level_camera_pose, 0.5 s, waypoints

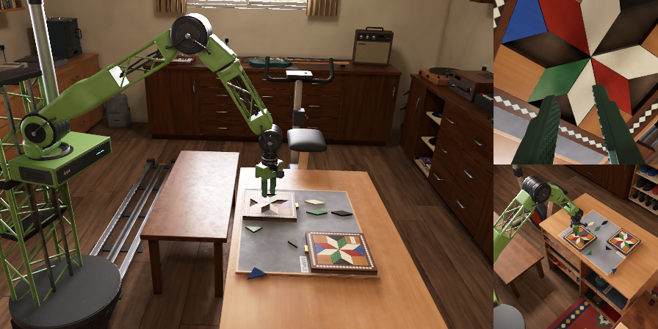R 100 789 1423, 0 100 0, -74 0 -67, 34. Base. Camera 831, 1 42 91, 100 -2 0
R525697606500600500426500433034 B500500500

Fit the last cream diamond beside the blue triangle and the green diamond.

R568697605500600500446500416044
